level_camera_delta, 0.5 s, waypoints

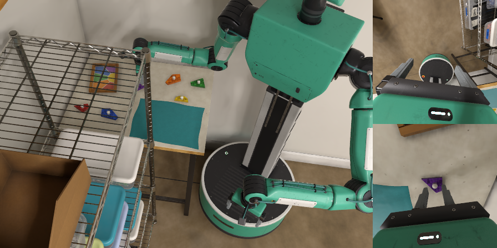R -161 1364 1310, -1 100 0, -3 0 100, 35. L 270 1250 534, 0 100 0, -82 0 57, 110. Base. Camera 1416, 4 80 60, 100 -5 0

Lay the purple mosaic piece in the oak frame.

R500509500500500500500 L499500500500500500500 B500500500
